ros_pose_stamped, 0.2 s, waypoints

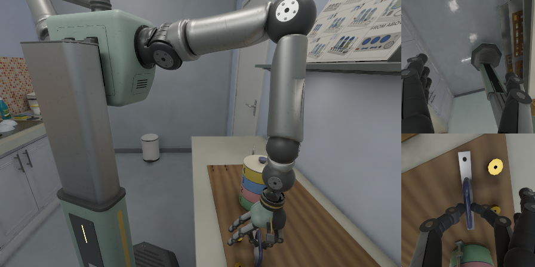R -70 -591 880, -1 5 -100, -12 99 5, 6, tips 0 -13 144, 23 87 141, 0 10 146, -23 88 140. L 429 360 1371, 0 0 -100, 0 -100 0, 126, tips 0 76 145, 23 -74 147, 0 -74 147, -23 -74 147. Base. Camera -500 -547 1367, 88 31 -35, 34 -94 2
right_pose: {position: {x: -0.0697, y: -0.5913, z: 0.8796}, orientation: {x: 0.059, y: -0.998, z: -0.027, w: 0.001}}
right_gripper: {position: 0.0056}
right_thumb: {thumb_x: 0.0000, thumb_y: -0.0130, thumb_z: 0.1442}
right_index: {index_x: 0.0230, index_y: 0.0868, index_z: 0.1406}
right_middle: {middle_x: 0.0000, middle_y: 0.0103, middle_z: 0.1462}
right_ring: {ring_x: -0.0230, ring_y: 0.0876, ring_z: 0.1400}
left_pose: {position: {x: 0.4295, y: 0.3602, z: 1.3714}, orientation: {x: -1.000, y: 0.000, z: 0.001, w: 0.000}}
left_gripper: {position: 0.1261}
left_thumb: {thumb_x: 0.0000, thumb_y: 0.0757, thumb_z: 0.1449}
left_index: {index_x: 0.0230, index_y: -0.0741, index_z: 0.1465}
left_middle: {middle_x: 0.0000, middle_y: -0.0741, middle_z: 0.1465}
left_ring: {ring_x: -0.0230, ring_y: -0.0741, ring_z: 0.1465}
base: {forward: 0.0000, left: 0.0000, turn_left: 0.000}

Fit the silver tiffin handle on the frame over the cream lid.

right_pose: {position: {x: -0.0662, y: -0.5889, z: 0.9006}, orientation: {x: 0.070, y: -0.997, z: -0.027, w: 0.002}}
right_gripper: {position: 0.0000}
right_thumb: {thumb_x: 0.0000, thumb_y: -0.0018, thumb_z: 0.1392}
right_index: {index_x: 0.0230, index_y: 0.0806, index_z: 0.1442}
right_middle: {middle_x: 0.0000, middle_y: -0.0082, middle_z: 0.1372}
right_ring: {ring_x: -0.0230, ring_y: 0.0815, ring_z: 0.1436}
left_pose: {position: {x: 0.4295, y: 0.3602, z: 1.3713}, orientation: {x: -1.000, y: 0.000, z: 0.001, w: 0.000}}
